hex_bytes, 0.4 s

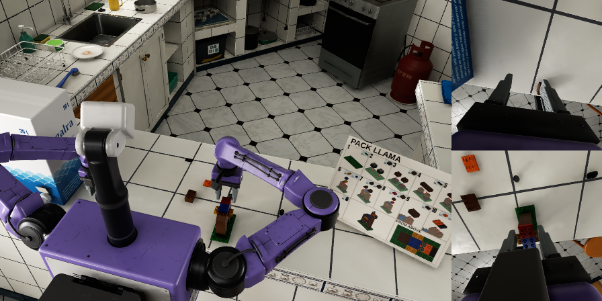R 18 956 888, 0 100 0, 97 0 -24, 45. L -439 1014 952, 0 100 0, 97 0 -26, 58. Base. Camera 1084, 1 65 76, 100 -2 0

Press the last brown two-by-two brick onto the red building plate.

82ABBA6217FC80581985B6A69F78767FF7FE81E60F800800800
